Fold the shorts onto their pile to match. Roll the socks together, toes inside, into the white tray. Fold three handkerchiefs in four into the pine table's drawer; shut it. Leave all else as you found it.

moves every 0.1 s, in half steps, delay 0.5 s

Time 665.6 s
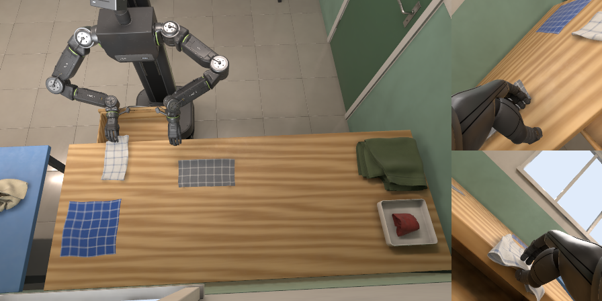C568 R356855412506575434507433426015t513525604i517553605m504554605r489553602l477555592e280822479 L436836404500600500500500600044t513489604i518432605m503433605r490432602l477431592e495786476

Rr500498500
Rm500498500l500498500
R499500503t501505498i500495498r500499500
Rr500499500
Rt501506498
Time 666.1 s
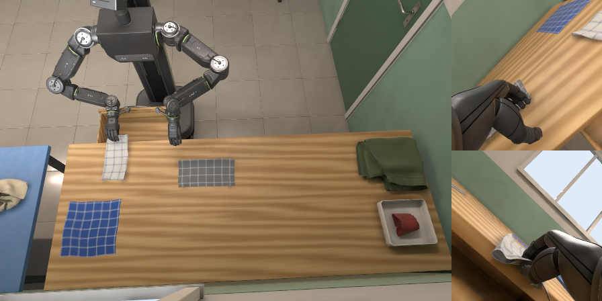C568 R356856413506575434507433426000t514537601i518548604m504549604r489548602l477549592e280823480 L436836404500600500500500600044t513489604i518432605m503433605r490432602l477431592e495786476

Rm500499499r500499500l500499500
Ri499494498
Rr500499500
Rm500499500
hold
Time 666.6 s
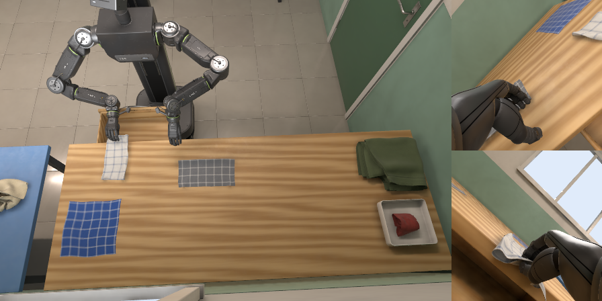C568 R356856413506575434507433426000t514537601i518548604m504548604r489546602l476547592e280823480 L436836404500600500500500600044t513489604i518432605m503433605r490432602l477431592e495786476

hold
hold
hold
hold
hold
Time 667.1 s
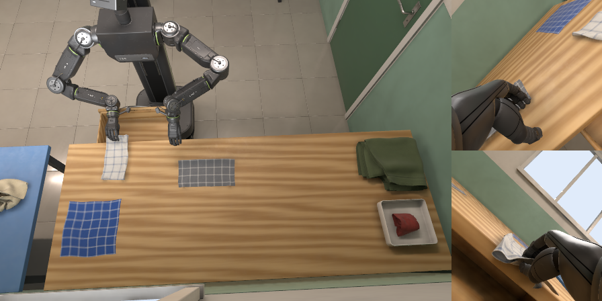C568 R356856413506575434507433426000t513537602i518548604m504548604r489545602l476546592e280823480 L436836404500600500500500600044t513489604i518432605m503433605r490432602l477431592e495786476

R499488498504500500500
R500476496507500500500
R499464494513500502500
R500456493514500501500
R501452490517498501500
R502450487517498501500
R499450484523500502500
R499450479530500503500
R500450474534500502500
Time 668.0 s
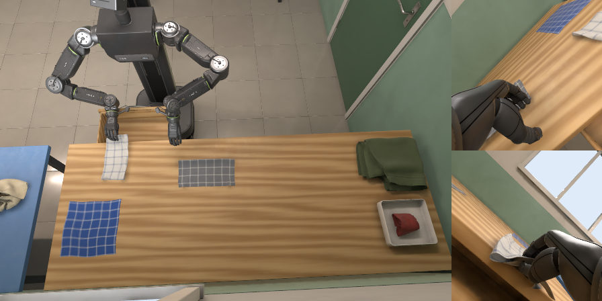C568 R356854413506577436507436423000t513537602i518548604m504547604r489545602l476546592e279822479 L436836404500600500500500600044t513489604i518432605m503433605r490432602l477431592e495786476

R502448468534500502500e511452453
R502450466534500502500
R502456466534500502500
R501462464537500503500e518448453
R502470461538500505500e523440450
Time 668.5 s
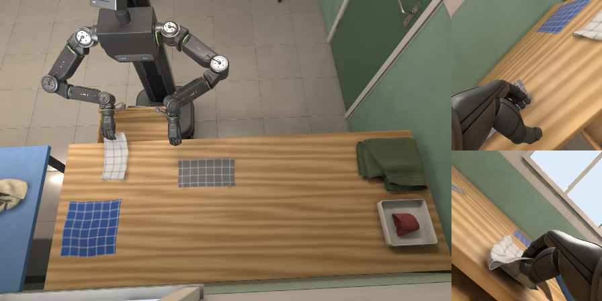C568 R356844410505586449508449414000t513537602i518548604m504547604r489545602l476546592e278816474 L436836404500600500500500600044t513489604i518432605m503433605r490432602l477431592e495786476

R502474457540500504500e530436449
R501476452542500503500e535436450
R501478452542500503500e537436454
R502480454539500502500e541438456
R502484461532500502500t501506498e539450464
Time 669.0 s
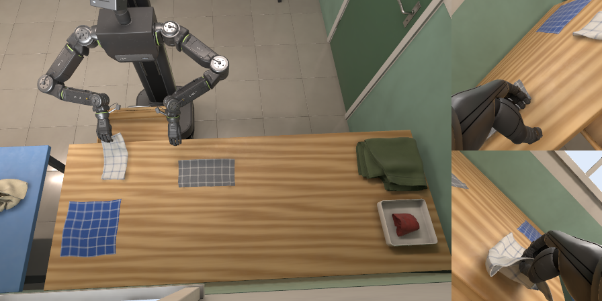C568 R356835403503596473509473404000t513537602i518548604m504547604r489545602l476546592e282806465 L436836404500600500500500600044t513489604i518432605m503433605r490432602l477431592e495786476

R502486468524500501500e536460471
R500490481
R499494491507500500500
Rm500499500
R499500503500500500500r500499500
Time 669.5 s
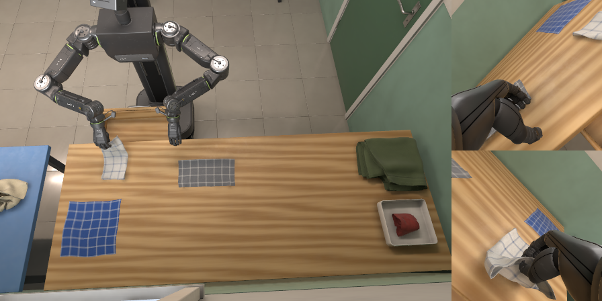C568 R356831394500600503509503400000t513537602i518548604m504547604r489545602l476546592e288793455 L436836404500600500500500600044t513489604i518432605m503433605r490432602l477431592e495786476

R499500503
Ri500493498l501499500
Rt501506498
Rm500498499
Rt500507497
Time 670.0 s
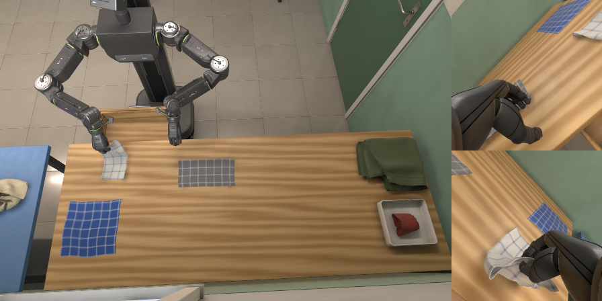C568 R357829390499599514509514401000t513537602i518548605m504547604r489545602l476546592e293787451 L436836404500600500500500600044t513489604i518432605m503433605r490432602l477431592e495786476

Ri499492497
hold
hold
hold
R499498503
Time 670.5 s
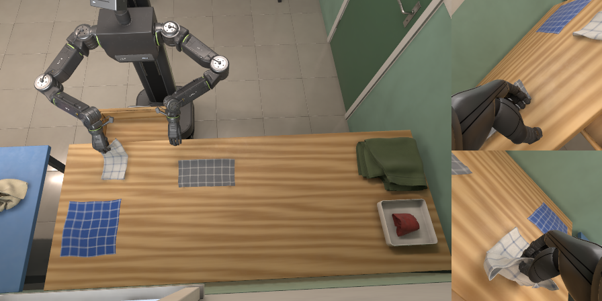C568 R357830390499599514509514401000t514537602i518548605m504547604r489544602l477545592e293787451 L437836404500600500500500600044t513489604i518432605m503433605r490432602l477431592e495786476

R499498506 B501500500
R498498508 B503500500
R498498513 B505500500
R499500517 B507500500
R499500522 B509500500
R500500526 B510500500
R497498530 B511500500
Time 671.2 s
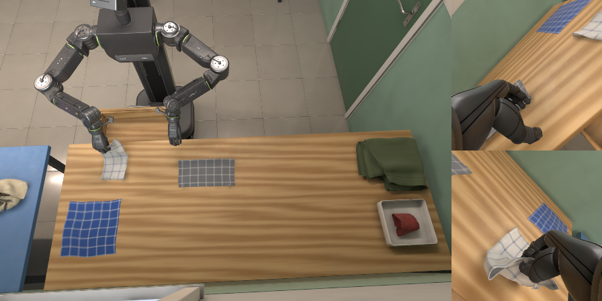C568 R357829390499599514509514401000t513537602i518548605m504547604r489544602l477545592e293787451 L437836404500600500500500600044t513489604i518432605m503433605r490432602l477431592e495786476

R498498534 B513500500
R497498537 B515500500
R500500538 B515500499
R498500539e485494509 B516500499
R498498543e486490508 B516500500
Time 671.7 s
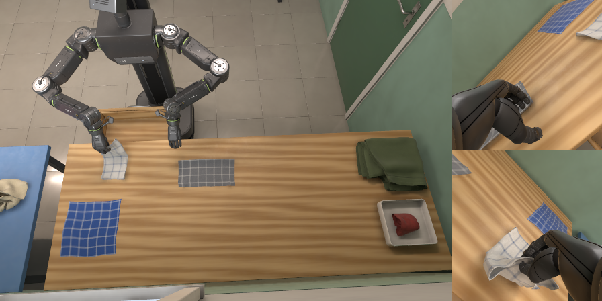C568 R357830389499599514509514401000t513537602i518548605m504547604r489544602l477545592e291788448 L437836399500600500500500600044t513489604i518432605m503433605r490432602l477431592e496786471

R498496543e486486508 B517500500
R497498544e485484509 B516500500
R497498542e485484509 B516500500
R497500542e485484509 B516500500
R497498542e486482508 B516500500
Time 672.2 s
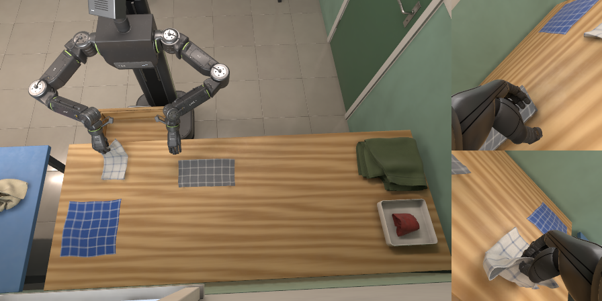C568 R356830389499599513509513401000t513537602i518548605m504547604r489544602l477545592e288788443 L437836392500600500500500600044t513489604i518432605m503433605r490432602l477431592e496786464

R498500539e488484507 B514500500
R499498536e493488507 B513500500
R499498533e493490504 B512500499
R499498529e496490505 B510500499
R499500524e493492504 B508500500
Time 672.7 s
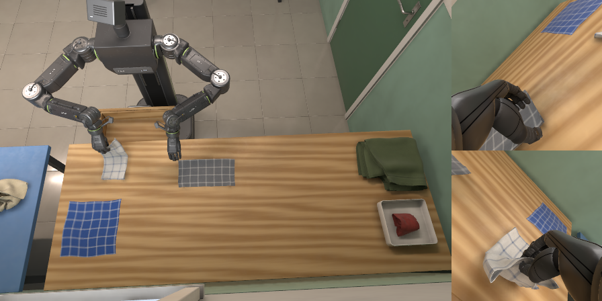C568 R356830389499599513509513401000t513537602i518548605m504547604r489544602l477545592e284784436 L437836382500600500500500600044t513489604i518432605m503433605r490432602l477431592e496786454

R498496520 B507500500
R499500517 B505500500
R499498510 B503500500
hold
hold
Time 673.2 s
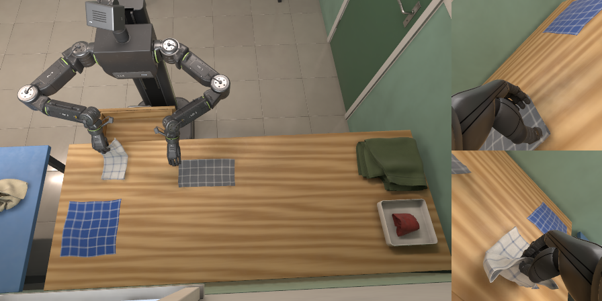C568 R356830390499599514509514401000t513537602i518548605m504547604r489544602l477545592e282782432 L437836377500600500500500600044t513489604i518432605m503433605r490432602l477431592e497787449

hold
hold
hold
L499496503
R499500503e502496499 L499490503e499492498
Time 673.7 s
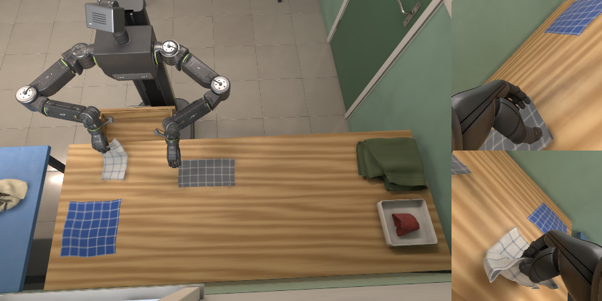C568 R356829390499599514509514401000t513537602i518548605m504547604r489544602l477545592e281781430 L437836375500600500500500600044t513489604i518432605m503433605r490432602l477431592e497787447

Re502490499 L499482503e499484498
Re502486499 L501472502e499474498
Re502484499 L501464502e497466499
Re502478499 L500458500e496460498
Re504474500 L498452501e498454497
Re504474500 L499450503e498452497
Re504476500 L499448503e499452498
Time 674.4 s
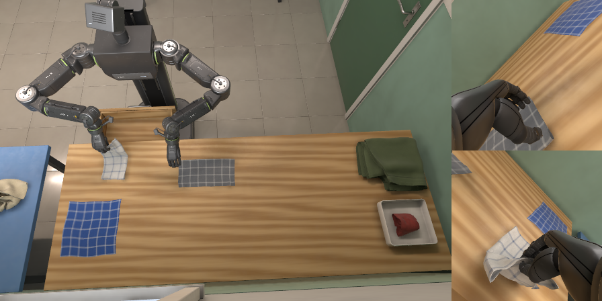C568 R356829390499599514509514401000t513537602i518548605m504547604r489544602l477545592e281780430 L437835375500600500500500600044t513489604i518432605m503433605r490432602l477431592e497785447

Re504476500 L499450503e499450498
Re504476500 L499454503e499452498
Re504478500 L499458503e499458498
Re504480500 L499464503e499466498
R499498503e504486500 L500472500e499476498
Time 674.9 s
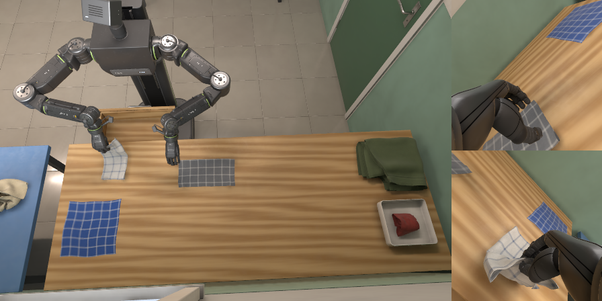C568 R356829390499599514509514401000t513537602i518548605m504547604r489544602l477545592e282776430 L437826375500600500500500600044t513489604i518432605m503433605r490432602l477431592e497777447

Le500488500
L499492503
L499496503
hold
hold
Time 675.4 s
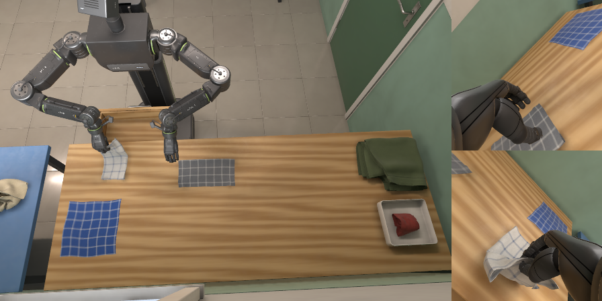C568 R356830390499599514509514401000t513537602i518548605m504547604r489544602l477545592e282771430 L437817375500600500500500600044t513489604i518432605m503433605r490432602l477431592e497767447

R499500491506500501500
R500502481512500500500e517486485
R502502468517502501500e521472477
R500502462522502501500
R500504458524502501500
R502506457525502503500
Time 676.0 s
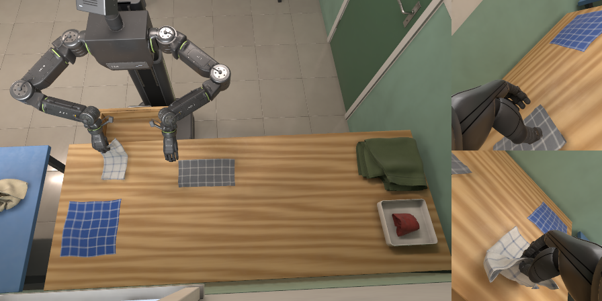C568 R356829390499599514509514401000t513537602i518548605m504547604r489544602l477545592e283770431 L437815375500600500500500600044t513489604i518432605m503433605r490432602l477431592e497766447

R502508457525500503500e543492471
R503508458524502501500e547482469
R501512460524502501500e545488474
R499518461522502501500e548504475
R498522459523502502500e552512477
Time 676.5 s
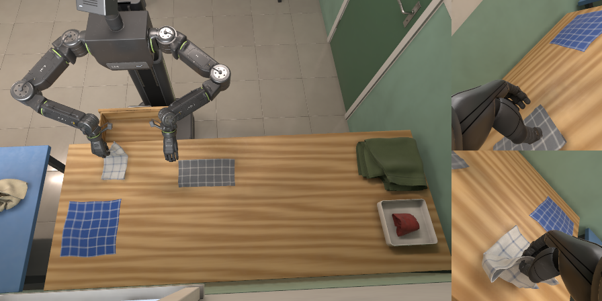C568 R356830384498596526508526404000t513537602i518548605m504547604r489544602l477545592e287766427 L437815375500600500500500600044t513489604i518432605m503433605r490432602l477431592e497766447

R497528462523502502500e560512472
R499528463520502502500e561508474
R500528465517502501500e558512480
R499530468513502499500
R500534469512502500500
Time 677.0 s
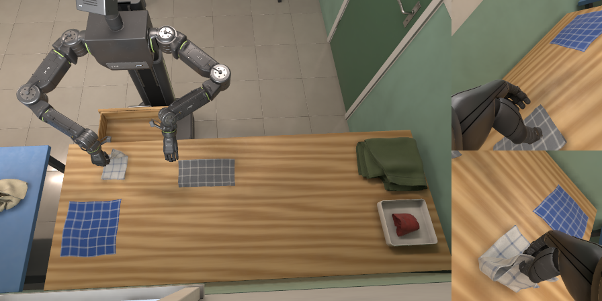C568 R357833375497590544506544411000t513537602i518548605m504547604r489544602l477545592e296764421 L438814375500600500500500600044t513489604i518432605m503433605r490432602l477431592e497765447

R499536472510502501500
R499536475508502502500
R499534479
R499534484
R500530488497500499500
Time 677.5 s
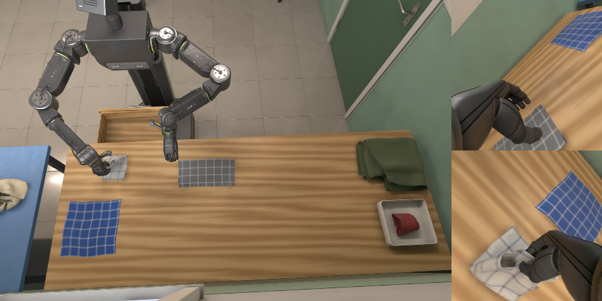C568 R357840367497581558505558419000t513537602i518548605m504547604r489544602l477545592e311769416 L438815375500600500500500600044t513489604i518432605m503433605r490432602l477431592e497766447

R499524491
R499514494
hold
R499502503498500501500
hold
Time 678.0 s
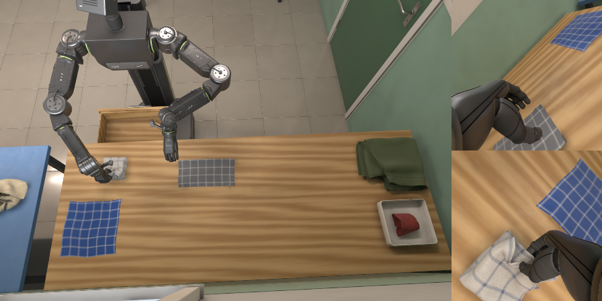C568 R357846362497578563503563422000t513537602i518548605m504547604r489544602l477545592e320774415 L438815375500600500500500600044t513489604i518432605m503433605r490432602l477431592e497766447

hold
hold
R498500501497500499500
R500502500
R500506500496500500500
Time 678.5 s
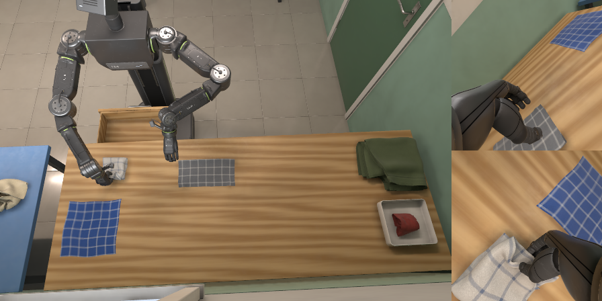C568 R357850360498579562504562421000t513537602i518548605m504547604r489544602l477545592e323776415 L438815375500600500500500600044t513489604i518432605m503433605r490432602l477431592e497766447

R500506500496500500500
R500506500
R499504498497500499500
R500502500497500499500
hold
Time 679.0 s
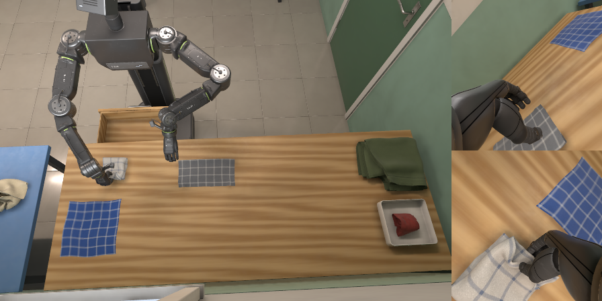C568 R357851360497579561503561421000t513537602i518548605m504547604r489544602l477545592e322776415 L438815375500600500500500600044t513489604i518432605m503433605r490432602l477431592e497766447

hold
hold
hold
hold
R498500501493500500500
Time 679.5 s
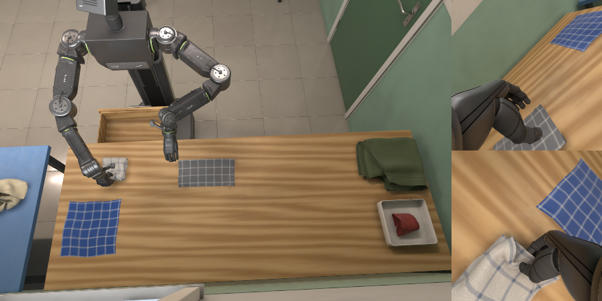C568 R357852359497581559503559419000t513537602i518548605m504547604r489544602l477545592e323777415 L438815375500600500500500600044t513489604i518432605m503433605r490432602l477431592e497766447

R499500498486500499500i499493498
R498500497478500499500t500503499i499495498m500499500r500501500l499501500
R497498495476500499500t500495502i500500499m500503501r500506500l499506500
R499498494473500498500t500490502i500504500m500505501r500508500l499508500e469486500
R499498494473500498500t500490502l500506500
R499498494476502499500t500490501i500506501m500506500r500507500l500507500
R500498496477502498500t500495501i500503501m500503501r500503500l501504500
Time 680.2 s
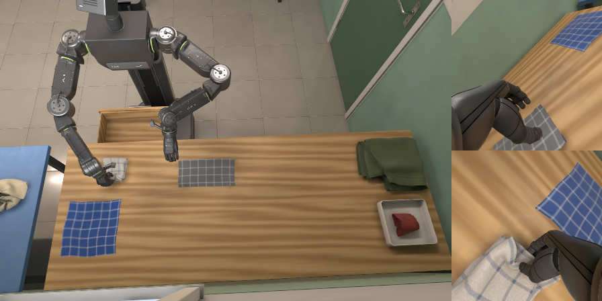C568 R357852359497584555504555416000t513537602i517548605m504547604r489544602l477545592e321777415 L438815375500600500500500600044t513489604i518432605m503433605r490432602l477431592e497766447

R500498496478500499500t500494500i500505500m500505500r500506500l501506500
R501498494480500498500t500497500i500503500m500503500r500503500l500503500
R500496493481500500500t500495500i500505500m500505500r500506500l500505500
R500496493481500500500t500498500i500502500m500502500r500502500l500502500
R499496494481500500500t500494500i500506500m500506500r500505500l500506500
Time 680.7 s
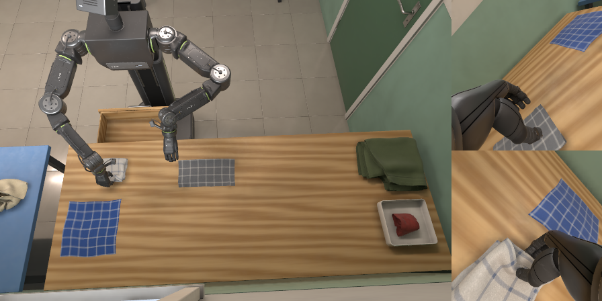C568 R357852356498592538504538408014t513526604i517553605m504553605r489553602l476554592e313774416 L438815375500600500500500600044t513489604i518432605m503433605r490432602l477431592e497766447

R498496497483500499500t500498500i500502500m500502500r500502500l500502500
R499496498483500499500t500494500i500506500m500506500r500506500l500506500
R499494503483500499500t500498500i500502500m500502500r500502500l500502500
R500488507483500499500t500496500i500504500m500504500r500504500l500504500
R499480514486500499500m500502500
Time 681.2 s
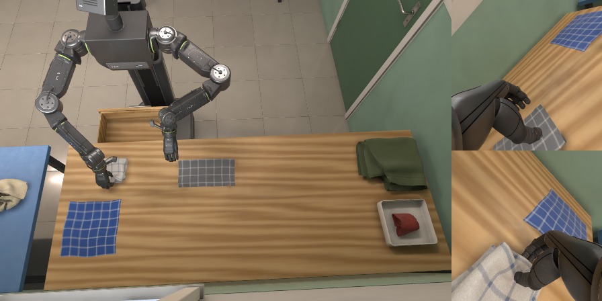C568 R357852354499597524504524403025t513521604i517558605m504558605r489559602l477560592e310772417 L438815375500600500500500600044t513489604i518432605m503433605r490432602l477431592e497766447

R498470520487500498500t500497500i500503500m500503500r500503500l500503500e475480506
R499464524487500498500
R499460524487500498500t500498500i500502500m500502500r500502500l500502500
R500460526488500500500t500497500i500502500m500502500r500502500l500502500
R499464524490500499500
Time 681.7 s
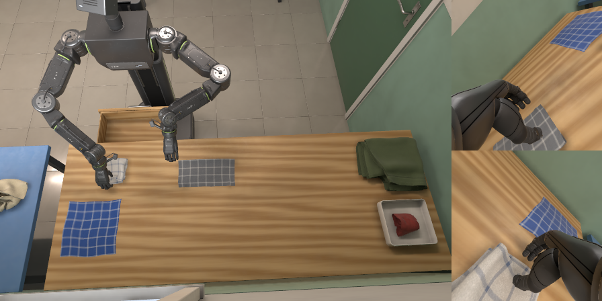C568 R357851354499599511504511401037t513515604i517564605m503564605r489565602l477566592e305771418 L438815375500600500500500600044t513489604i518432605m503433605r490432602l477431592e497766447

R498470520493500500500
R498482513
hold
hold
hold
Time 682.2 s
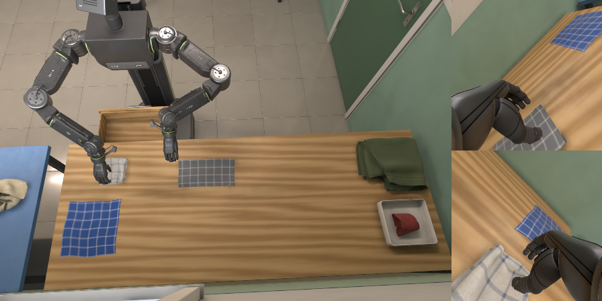C568 R357843358500600502504502400043t512512604i517567605m503567605r489568602l477570592e299767420 L438815375500600500500500600044t513489604i518432605m503433605r490432602l477431592e497766447

R500500504t500501500 L510502501500508500500t500502500i500498500m500498500r500498500l500498500
R500504507i500499500m500499500r500499500l500499500 L522504498500516500500t500503500m500497500l500497500
R500506512 L535506495500526500500t500503500i500497500m500497500r500497500
R500508512497500499500t500501500 L542508493500532500500
R501510513 L549510491500536500500t500503500i500497500m500497500r500497500l501500501
R501510513l500499500 L550512490500538500500m500498500l500498500
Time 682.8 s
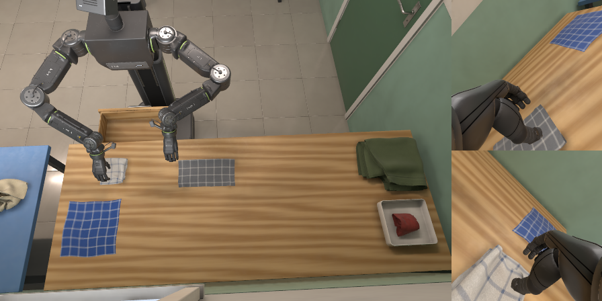C568 R357841359500600500504500400044t512511604i517567605m503568605r489568602l477570592e297766421 L438815375500600500500500600044t513489604i518432605m503433605r490432602l477431592e497766447

R501510513m500499500 L552512489498540501500t500504500i500497500m500496500r500497500l500497500
R500510512t500501500m500499500r500499500 L555514490498542501500t500502500m500498500
R500510512498500501500t500506500i500497500 L555514490498542501500t500504500i500496500m500496500r500496500l500495498
R499510510t500501500i500499500 L552514489500540500500t500502500i500498500m500498500r500498500l500497499
R499510510 L548514489499540498500t500504500i500496500m500496500r500496500l500495498
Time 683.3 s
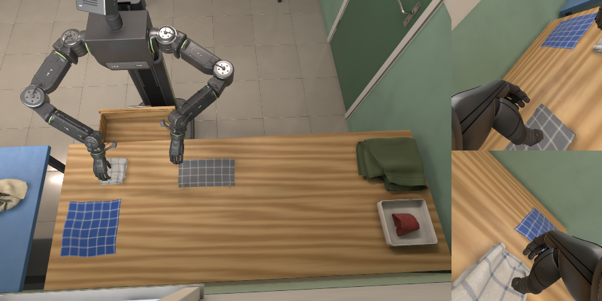C568 R357843361500600499504499400042t513512604i517566605m503567605r489567602l477569592e296768421 L447817373500600501524499597052t513493604i518428605m503428605r490428602l477426592e501765453

R498510508 L544516492499540498500t500502500i500498500m500498500r500498500l500496499
R498508508 L544518492499540498500t500505500i500495500m500495500r500495500l500495498
R499508506 L544522492500542500500t500502500i500498500m500498500r500498500l500497499
R499508506e503500498 L543524490498542501500t500505500i500495500m500495500r500495500l499495498
R499508506 L544526492498544501500t500502500i500498500m500498500r500498500l500498499e480516472
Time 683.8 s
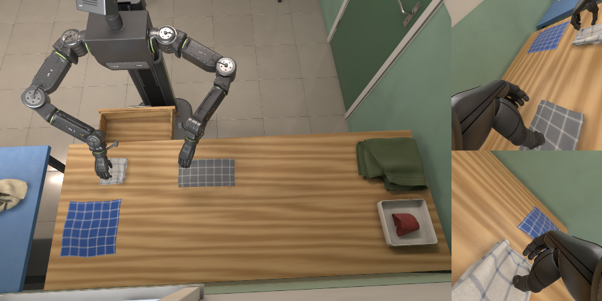C568 R358845363500600498504498400038t513515604i517565605m503566605r489566602l477568592e296769421 L457820371500600501549500587059t512497604i518425605m503425605r489424602l477425592e503766456

R499508506 L541526491497542499500t500505500i500495500m500495500r500495500l500496498
R499506506 L540526492499542498500t500502500i500498500m500498500r500498500l500498499
R499506506 L534524493499538498500t500505500i500495500m500495500r500495500l500496498
R499506506 L532522494499534498500t500502500i500498500m500497500r500498500l500498499
L527518495499528498500t500505499i500495499m500494500r500494500l500497498
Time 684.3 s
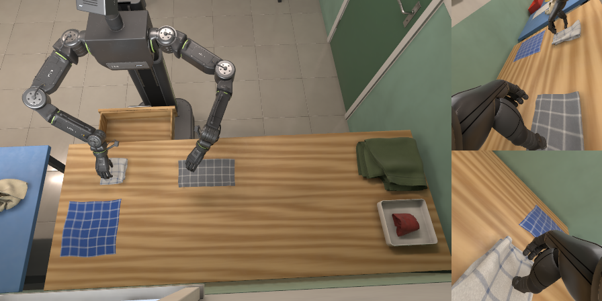C568 R357847364500600498504498400039t512513604i517565605m503566605r489566602l477568592e296770422 L467825368499600500575500566072t512503604i518418605m503419605r489418602l477418589e501770454

R499504503 L522514498500522500500
L512506500500514500500
hold
Ll499497498
hold
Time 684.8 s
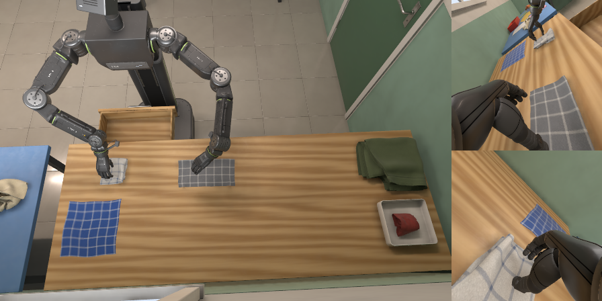C568 R357849365500600498504498400039t512513604i517565605m503566605r489566602l477568592e296770422 L475830367500600500589500545081t512507604i518413605m503414605r489414603l477414587e497772448

hold
R499504503
R499510503
R499514503
R498516501
R498516501
R497516502
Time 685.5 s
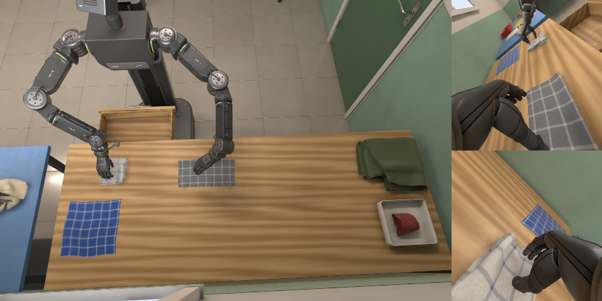C568 R357849365500600498504498400039t512513604i517565605m503566605r489566602l477568592e297771422 L477832366500600500593500538081t512510603i518411604m503410606r489409602l477415587e493774445

R498516504
R497514502
R498510501
R498506501
R499504503
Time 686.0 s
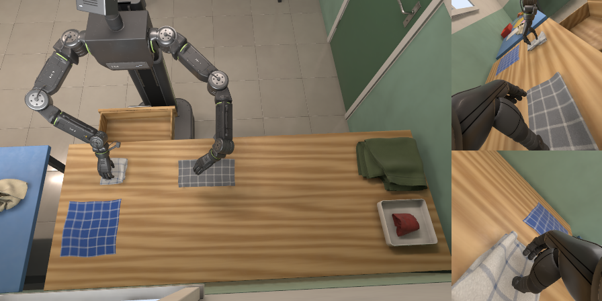C568 R358852365500600498504498400039t512513604i517565605m503566605r489566602l477568592e297773422 L477832366500600500593500538081t512510603i518411604m503410605r489409602l477415587e493774445

hold
hold
R499500510
R499500517
R497500525
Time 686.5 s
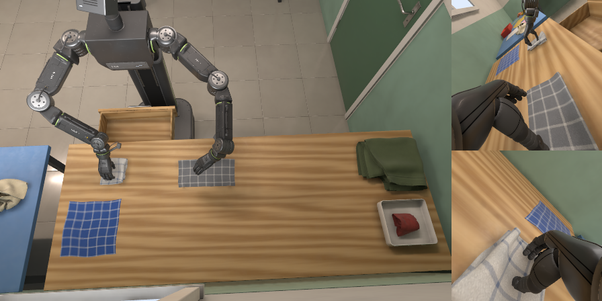C568 R357855365500600498504498400039t512513604i517565605m503566605r489566602l477568592e298775422 L477832366500600500593500538081t512510603i518411604m503410606r489409602l477415587e493774445

R497500530
R499500536e489496505
R498500539m500499500
R497500542t500499501
R497500544
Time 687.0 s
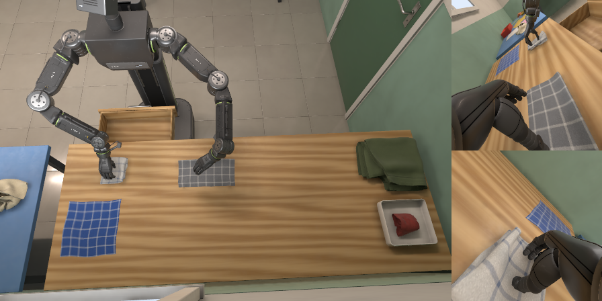C568 R357855367500600498504498400039t512514604i517566605m503566605r489566602l477568592e297775422 L477832366500600500593500538081t512510603i518411604m503410606r489409602l477415587e493774445

R498500546
R496502547
R496502547
R497502549t500498500
R497502549
